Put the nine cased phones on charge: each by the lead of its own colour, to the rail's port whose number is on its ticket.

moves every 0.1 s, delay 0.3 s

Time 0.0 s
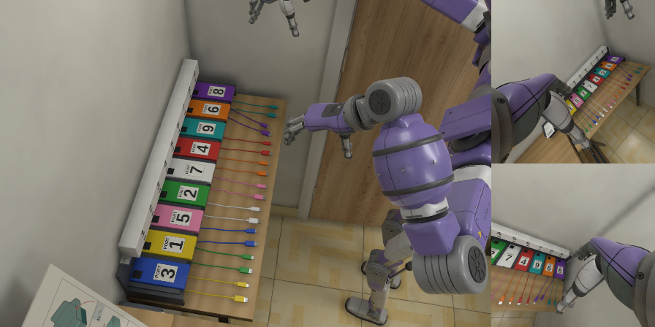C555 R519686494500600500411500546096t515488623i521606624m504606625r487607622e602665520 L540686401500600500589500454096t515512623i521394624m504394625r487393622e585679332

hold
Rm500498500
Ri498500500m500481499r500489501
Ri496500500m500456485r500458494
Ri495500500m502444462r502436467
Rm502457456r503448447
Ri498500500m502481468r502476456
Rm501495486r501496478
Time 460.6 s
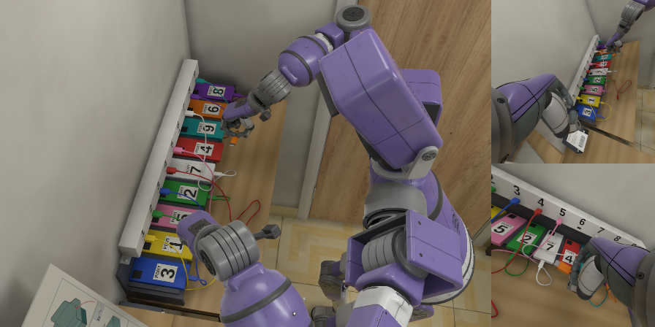C555 R494764467499599485407504537000t517538607i519552608m506544565r490542558e575706516 L484701350500600500558500418005t517468606i518438608m506457574r490459566e535687277

R486502501501531500500
R486503501501531500500e463504483
R486503500500531500500e464503481
R486502500501531500500
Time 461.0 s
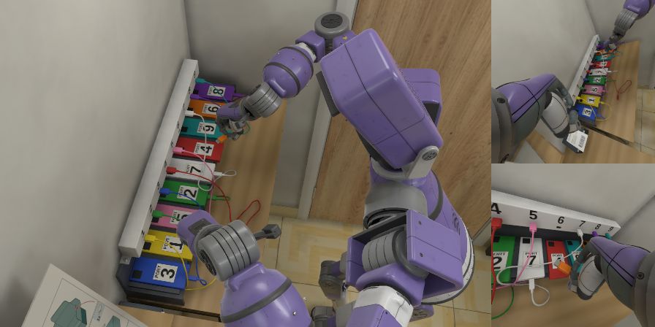C555 R487764468491599489438503578000t517538607i519552608m506545563r490542556e557709511 L484701350500600500558500418005t517468606i518438608m506457574r490459566e535687277

R486503501501531500500
R485504501501529500500
R484504501500527500500e474501478
R482504502500523500500e476494479
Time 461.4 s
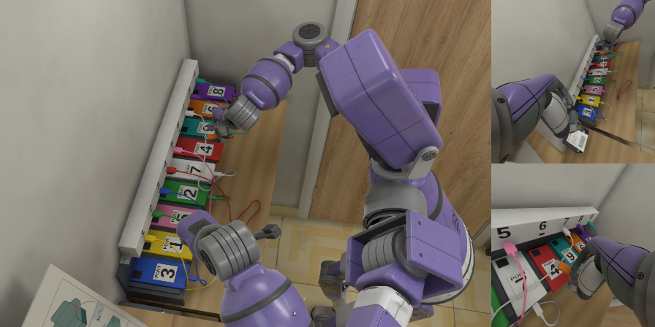C555 R482765469487599494474503596000t517538607i519552608m506545563r490542556e545710504 L484701350500600500558500418005t517468606i518438608m506457574r490459566e535687277

R481503503501518500500e480496480
R481503502501514500500
R483502502500510500500
R489502502500506500500
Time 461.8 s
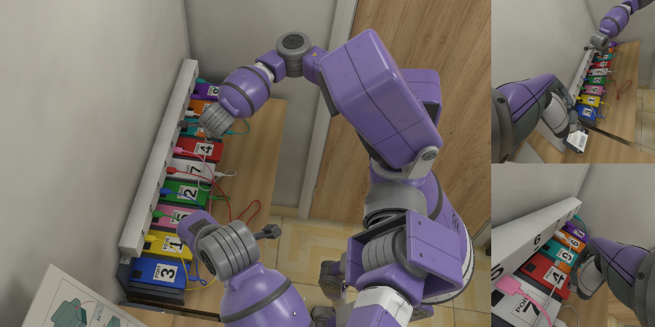C555 R474767470486599499512503599000t517538607i519552608m506545563r490542556e534711495 L484701350500600500558500418005t517468606i518438608m506457574r490459566e535687277

R493501501500503500500
R497501500500502501500t502513493i503488492m500500499r500501499
Rt501509495i502491495
R500500500t501507496i502493496
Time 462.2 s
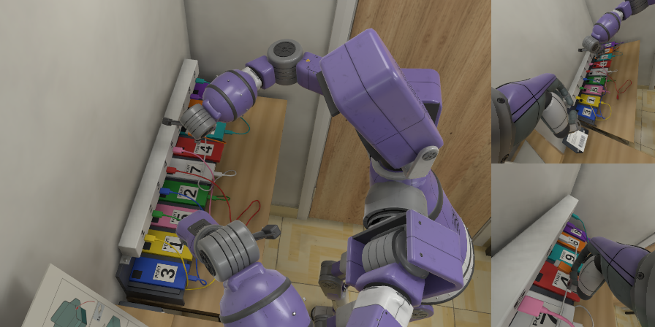C555 R468768471487599501525502597000t517538607i519552608m506545563r490542556e528712489 L483701350500600500558500418005t517468606i518438608m506457574r490459566e535687277

hold
hold
hold
hold
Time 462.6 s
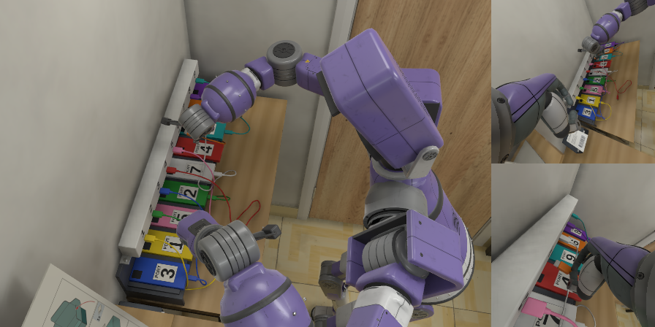C555 R467768471486599501526502596000t518538607i520552609m506545563r490543556e528712488 L484701350500600500558500418005t517468606i518438608m506457574r490459566e535687277

hold
hold
R499500501
R498501502499500500500
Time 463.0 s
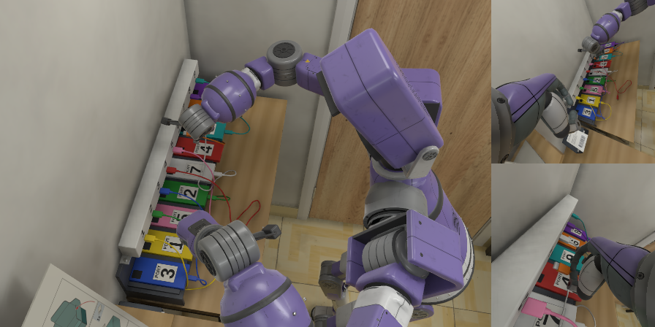C555 R467768471486599501526502596000t517538607i522552608m506545563r490543555e528712488 L484701350500600500558500418005t517468606i518438608m506457574r490459566e535687277

R497501502498499500500
R497501502498499500500
R496501502498500501500
R496501503498500501500
R496501503
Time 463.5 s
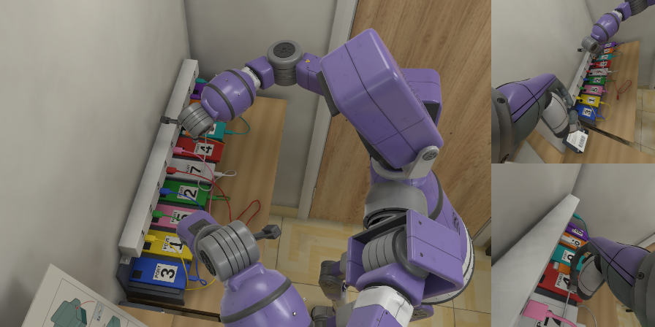C555 R466768471486599499525504597000t517538607i522552608m506545563r490543555e528712488 L484701350500600500558500418005t517468606i518438608m506457574r490459566e535687277

R496500501
R497500500
R498499501
R499500501
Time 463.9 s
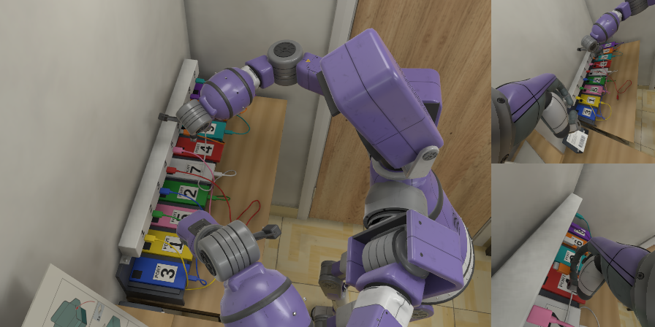C555 R465769472485599497525506597000t517538607i522552608m506545563r490543555e528712489 L484701350500600500558500418005t517468606i518438608m506457574r490459566e535687277

R499500499
R498500498
R498499499
R499498500500501501500t501508495i498493495
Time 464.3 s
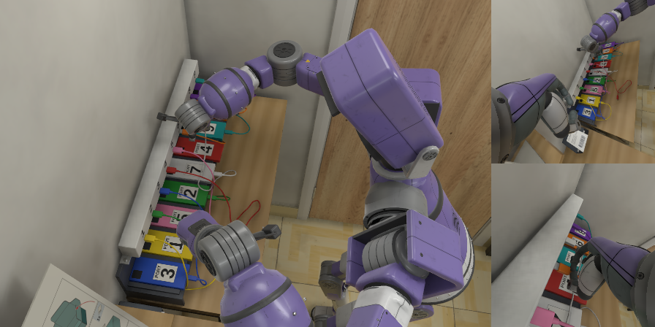C555 R464769473485599497525506597000t517538607i522552608m506545563r490543555e528712488 L484701350500600500558500418005t517468606i518438608m506457574r490459566e535687277

R499496500500503501500t502510494i499491494
R499494499500504501500t503511493i500490493
R500494498500504501500t503510495i502491495
R500494498500504502500t503511494i502490494
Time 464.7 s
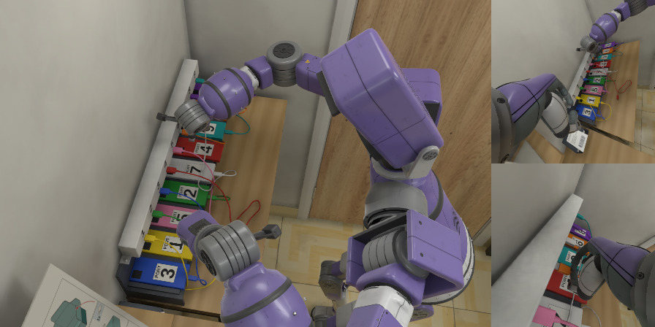C555 R464768472484599498526506596000t516538607i520552608m506545563r490543555e528712488 L484701350500600500558500418005t517468606i518438608m506457574r490459566e535687277

R500494498501504502500t503513493i502488493
R499495499501503501500t504514491i503487491
Rt504516490i503486490
hold
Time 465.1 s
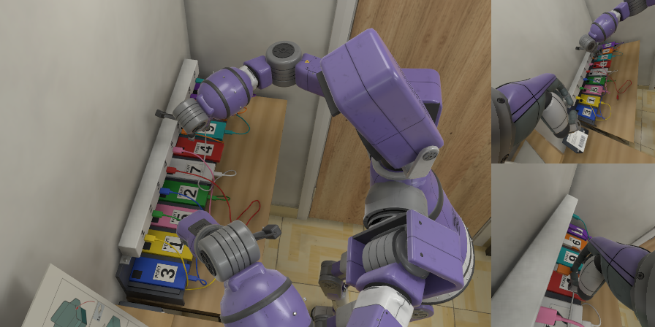C555 R464766471482598499533507594000t515538607i519552608m506545562r490543555e527712487 L484701350500600500558500418005t517468606i518438608m506457574r490459566e535687277

hold
R499499500500501501500
hold
R497499501500501501500
